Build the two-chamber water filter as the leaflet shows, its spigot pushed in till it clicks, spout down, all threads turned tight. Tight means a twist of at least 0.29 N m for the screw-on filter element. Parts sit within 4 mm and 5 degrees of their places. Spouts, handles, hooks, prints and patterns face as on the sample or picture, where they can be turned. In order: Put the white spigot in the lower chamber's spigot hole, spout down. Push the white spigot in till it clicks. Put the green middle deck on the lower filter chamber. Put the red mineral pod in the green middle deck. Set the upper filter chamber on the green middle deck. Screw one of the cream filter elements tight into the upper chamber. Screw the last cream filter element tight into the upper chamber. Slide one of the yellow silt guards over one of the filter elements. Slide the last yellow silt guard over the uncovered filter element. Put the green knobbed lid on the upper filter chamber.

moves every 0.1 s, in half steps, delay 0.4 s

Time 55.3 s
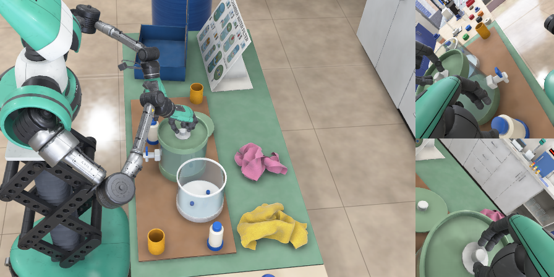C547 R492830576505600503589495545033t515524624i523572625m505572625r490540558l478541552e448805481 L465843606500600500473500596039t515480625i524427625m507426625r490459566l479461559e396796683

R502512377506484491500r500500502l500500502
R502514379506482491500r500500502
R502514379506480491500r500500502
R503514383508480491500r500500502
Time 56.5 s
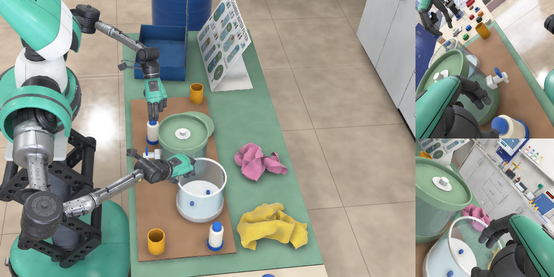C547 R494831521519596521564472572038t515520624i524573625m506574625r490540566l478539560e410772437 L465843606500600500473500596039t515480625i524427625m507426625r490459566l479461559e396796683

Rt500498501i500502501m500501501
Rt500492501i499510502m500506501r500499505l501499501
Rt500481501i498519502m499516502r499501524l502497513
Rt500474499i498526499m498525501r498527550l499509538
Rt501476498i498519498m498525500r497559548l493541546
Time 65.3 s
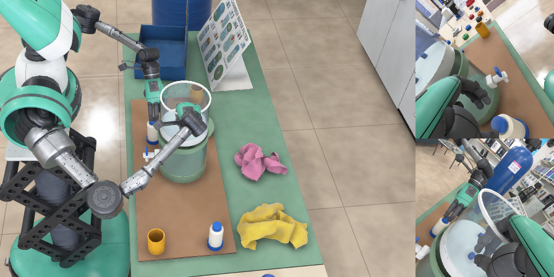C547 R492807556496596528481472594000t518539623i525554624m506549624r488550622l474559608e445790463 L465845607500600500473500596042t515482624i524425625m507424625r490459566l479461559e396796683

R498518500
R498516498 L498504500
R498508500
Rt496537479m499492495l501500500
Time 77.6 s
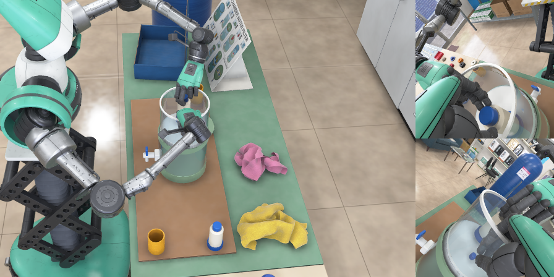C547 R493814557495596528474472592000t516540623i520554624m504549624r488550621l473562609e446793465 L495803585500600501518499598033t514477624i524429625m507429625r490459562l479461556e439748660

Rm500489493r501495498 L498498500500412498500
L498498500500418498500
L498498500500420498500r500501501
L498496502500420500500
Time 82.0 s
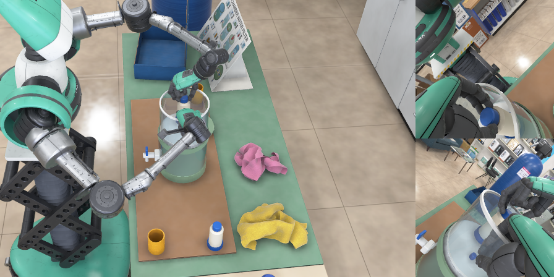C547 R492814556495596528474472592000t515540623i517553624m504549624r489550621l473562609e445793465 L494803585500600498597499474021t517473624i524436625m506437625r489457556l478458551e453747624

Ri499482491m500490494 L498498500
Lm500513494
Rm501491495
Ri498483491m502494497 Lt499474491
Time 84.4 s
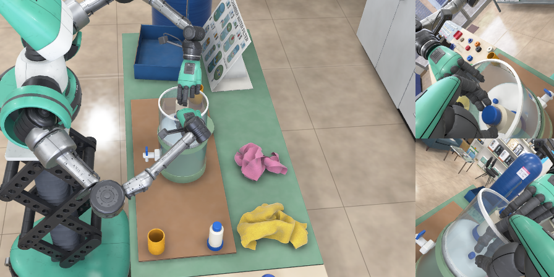C547 R493814557495596528475472593000t516539624i527553624m504549624r488551621l473562609e446793465 L495803585500600501490499599033t515477624i524429625m507429625r490459564l478462558e434742663

Ri499480489m501490494 L500496502500418498500l500500501e461376392
Rt498533482i498481490m502492496 L499496504502430498500t501499500e472416408
Ri496483491 L498498502502438498500t502498500e485452433
Ri498482491m501491495 L500500502502436498500e496474449
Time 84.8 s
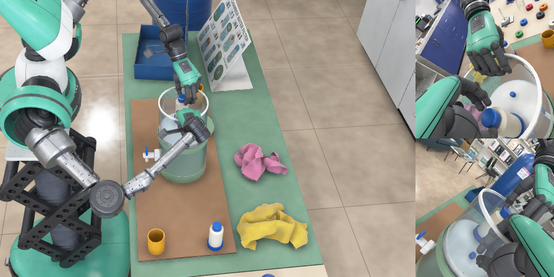C547 R492814556495596528474472592000t514540623i521554624m502550624r488551621l473562609e446793465 L494803584499600499428500570034t514478624i524429625m507429625r490459566l479461559e425720657

L502500500502418498500e512492461
Ri496483492m502493496 L502500498502400498500e537516474
Ri500479489m503493496 L500500498502388498500e558538479
Ri503478488 L500498500500392498500e563544474
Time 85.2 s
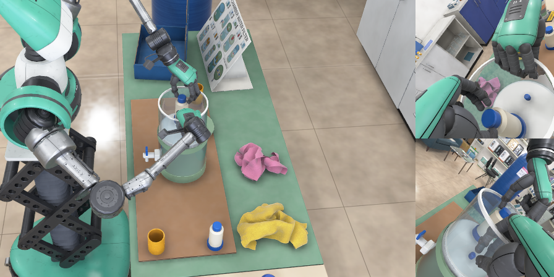C547 R493814556495596528474472592000t515539624i524554624m503549624r488551621l473562609e446793465 L494803585500600500404500529034t514478624i524429625m507429625r490460566l479461560e421708642

Rm502491494 L500498500500428500500t499500500
Ri499480490m501490494 L498498500502470500500i500500501
hold
Rt499533482i499481490m500489493
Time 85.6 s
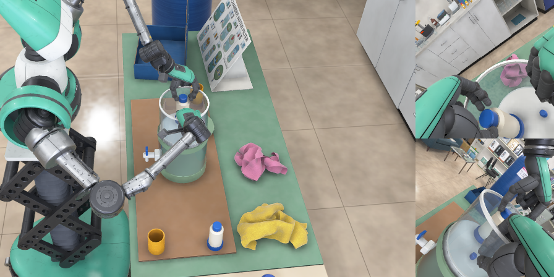C547 R493814556495596528474472592000t513540623i520554624m504550625r488551621l473562609e446793465 L494803585500600499409500459033t515477624i524429625m507429625r490460566l479461560e430713637

Ri497482491m501491495
hold
Rt499533482i498481490m500489493 Lt501500500
Rt499534482i496483492m502493497 L502500502t501499500
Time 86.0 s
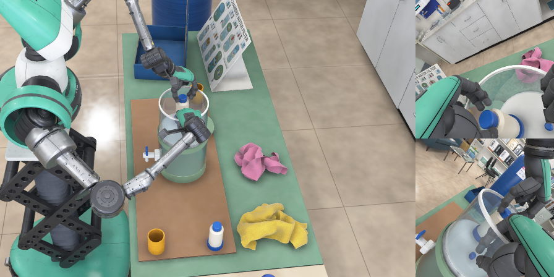C547 R493814557495596528474472592000t514540623i522554624m504550624r488551621l473562609e446793465 L494803585500600500415500447034t515478624i524429626m507429625r490460566l479461560e432714635

Ri496483491m502492495
Ri499481490m500488493 Lt500498500
Ri500479489m501489493
hold
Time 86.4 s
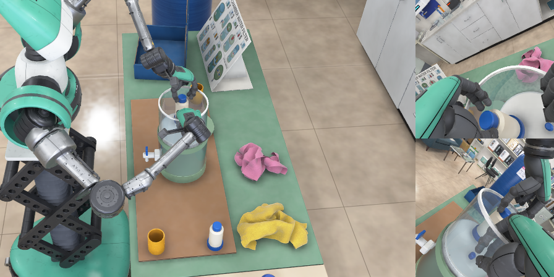C547 R493814556495596528474472592000t514540623i521554624m505550624r488551621l473562609e446792465 L494803585500600500415500448035t515479624i524429626m507429625r490460566l479461560e432714635

Rt500533482m502493496
Ri498481490m503494497 L496500499i500507500m500505500
L494500499500504500500
Rt500533482m502492495 L492500497500510500500i500507500m500505500
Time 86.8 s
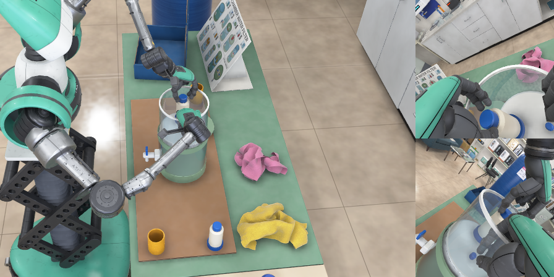C547 R493814557495596528474472592000t514540623i521554624m502549624r488551621l473562609e446793465 L494803585500600500415500448034t515478625i524429626m507429625r490460566l479461560e432714635

Ri497482491m501490494 L496500497500520500500i500502500
L498500500500544500500t501488497i499506498m499504498r500499499l500500499e497520556
Ri497481490m500489493 L498500500500578502500t502474492i498513495m499511495r500500497l501500497e490540598
Rt500533482i499480489m499487492 L498500500498602502500t504462484i497520492m499518492e484564621
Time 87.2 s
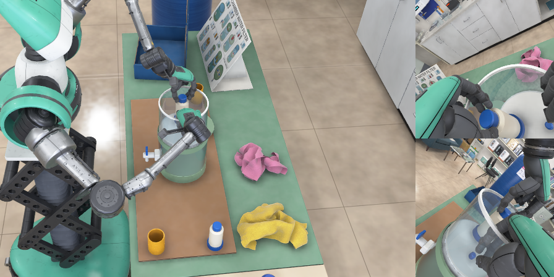C547 R493814557495596528474472592000t514540623i523554624m504550625r488551621l473562609e446792465 L494803585500600500413500450028t515477625i524436626m507434625r490460566l479461560e432714636

L498500502498610500500t503460482i497521491m499519491r500500497l501499497
Ri498481490 L500500502498606500500i497521491m499519491r500500497l501499497
Rt501533482m500489493 L500500500500596500500r500500497
L500500498498588500500t502465485i496519493m501517493r500500497l500500498e495568554
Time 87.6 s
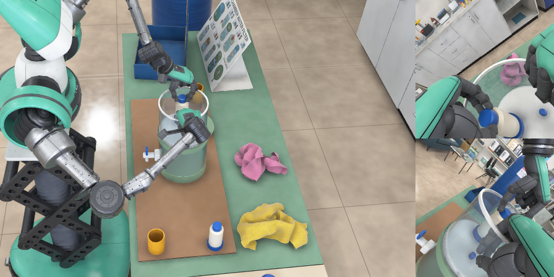C547 R493814556495596528474472592000t515540623i522554624m506550624r488551621l473562609e446793465 L493803584499600500400499495021t517473624i524438625m506436624r490460564l479461557e430721652

Ri499480489m501490494 L500500498498586500500t501469488i495515494m501515493r500499497l500500498e508594548
Rm502493496 L500500498498588500500t501472490i495513495m501514494l500500498e520612536
Rm501492495 L500500500500590500500t500478493i497511496m501510496r500499497l500499498e530608513
Ri497481490m500489493 L500500500500598502500t499483495i498509497m501508497l500499498
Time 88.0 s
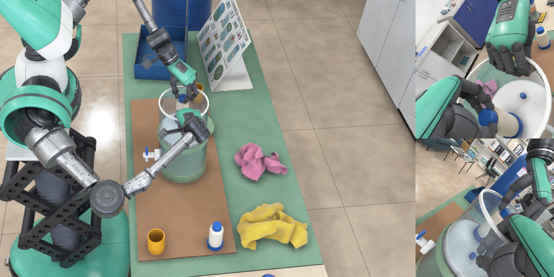C547 R492814556495596528474472592000t514540623i520554624m502549624r488551621l473562609e446793465 L493803584500600501419499559019t516472624i526440625m504436624r490460560l479460554e427733666

Rm501492495 L500502498500606502500t499480494i498510497m501509497r500499498
Rm502493496 L501500496500612502500l500499499
L501502496500614500500t499479493m500510496r500498499e563524425
L498502498500616500500t500476493i498511496m500511496
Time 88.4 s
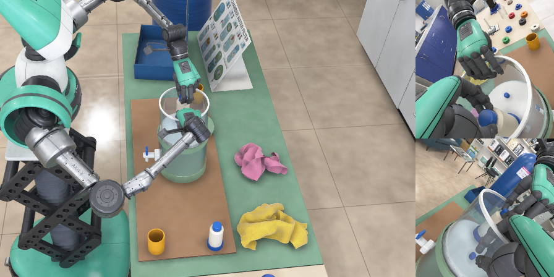C547 R493814557495596528474472593000t515539624i523554624m503549624r488550621l473562609e446793465 L493803585500600501469499595021t516473624i524439625m506436624r490459557l478459552e432753670

Rm501492495r501495498 L498500498500616502500t500475492e556504404
L499500496502616502500t500472490i498513495m499512495e552494393
L499500496502616500500t500473491m499512495
L499500494502614500500t499474491i497512495e531486398
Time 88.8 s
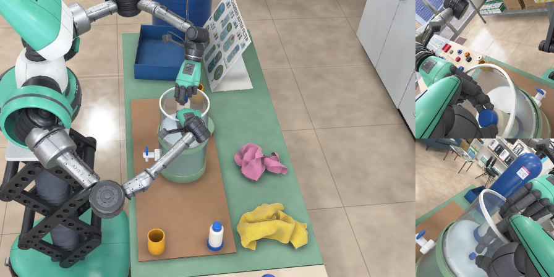C547 R493814556495596528475472593000t515539624i523554624m504549624r488550621l473562609e445792465 L494803585501600500545500589021t516474624i524439625m506436625r490457556l478459551e444759657

Rt501534482m502493496 L497500493502612500500e519462406
Re498504500 L499498496504612501500t499475492i497511496m500511496e507424406
L501498496504610501500e494418416
Rm501492495r500495497 L500498498504576501500e491442444
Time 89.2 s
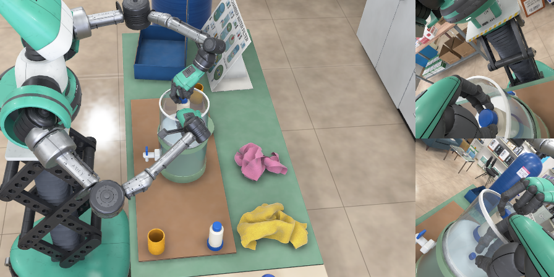C547 R493814556495596528475472593000t515539624i523553624m503549624r489550621l473562609e445792465 L493803585500600499595500531021t516473624i525439625m506436625r490457556l478459551e452758637

L498498498502534500500
Lt498478493m500512495
Lt497479493
Lm500511495
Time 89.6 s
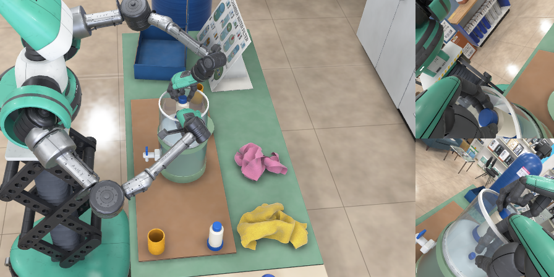C547 R493814556495596528474472592000t515539624i523553624m504549624r489550621l473562609e445793465 L493803585499600499593500463021t517472624i524438625m506436625r490457556l478459551e452746623

hold
Lt498488497i499507498m500506498
L501498496502498498500t500499500i500501500m500501500
L501498496503492496500t500501500i500499500m500499500
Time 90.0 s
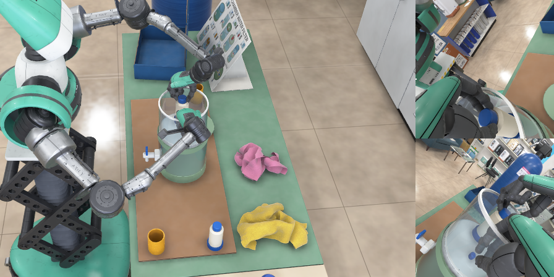C547 R493814556495596528474472592000t515539624i523553624m503549624r488551621l473562609e445793465 L493803585499600499592501460021t516472624i524438625m506435625r490457556l478459551e452745622

L500498498502482498500t500502500i499499500m500499500
L500500498500458498500t500502500i499499500m500499500
L500500498500424498500t500503500i499498500m500499500e499504532
L500500500502398498500t500504500i499494499m500496499r500501502l500501501
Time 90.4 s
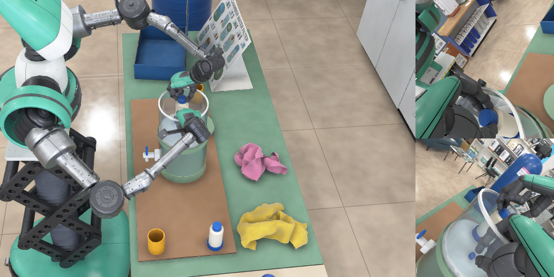C547 R493814556495596528474472592000t515539624i523553624m503549624r488551621l473562609e445793465 L493803585499600500593500462024t517473624i525436626m506433626r490457556l478459551e452745622

L500498502500388498500t499502500i499494499r500502506l501502505
Ri496480489r501494497 L498500502500386500500i499495499m500498500r500501505l500501504e479518602
L498498502500384500500i500499500r500501503l501502504e469526615
L500500502500384500500r500500502l500501504
